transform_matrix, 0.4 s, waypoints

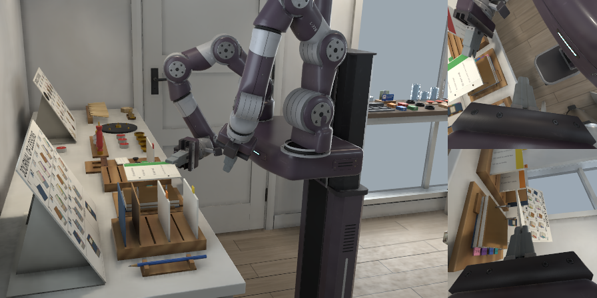R 367 -66 971, 72 69 -4, -1 7 100, 3. L 242 97 1006, 3 -52 -85, -77 54 -36, 0. Base. Camera 645 1284 1426, -30 -91 -28, -95 30 3
right matrix: -0.696 -0.012 0.718 0.367 0.716 0.072 0.694 -0.066 -0.060 0.997 -0.042 0.971; gripper: 0.003
left matrix: -0.643 -0.765 0.028 0.242 -0.661 0.536 -0.524 0.097 0.386 -0.356 -0.851 1.006; gripper: 0.000
base: 0.000 0.000 0.000

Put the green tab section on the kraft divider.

right matrix: -0.694 -0.008 0.719 0.373 0.717 0.077 0.693 -0.072 -0.061 0.997 -0.047 0.955; gripper: 0.000
left matrix: -0.644 -0.765 0.029 0.242 -0.661 0.536 -0.525 0.097 0.386 -0.357 -0.851 1.006
